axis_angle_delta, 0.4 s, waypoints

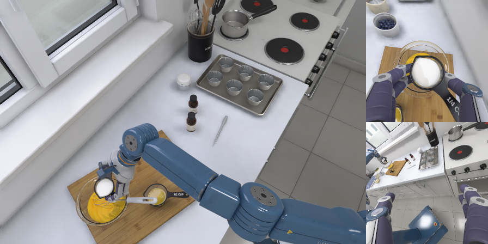R 543 -252 326, 26 78 -57, 72 -55 -42, 126, tips 0 -75 146, 12 74 147, -12 74 147. L 379 872 150, -11 56 -82, 89 42 17, 42, tips 0 30 145, 12 -30 147, -12 -27 146. Camera 19 699 958, 56 -10 -82, -19 -98 -1

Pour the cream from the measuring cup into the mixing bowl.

right position: 0.0 0.0 0.0
left position: 0.3 0.4 0.1; rotation: -0.25 -0.80 0.54 12.3; gripper: 2.8; thumb: 0.0 -1.1 -0.3; index: 0.0 1.0 -0.2; middle: 0.0 0.9 -0.2
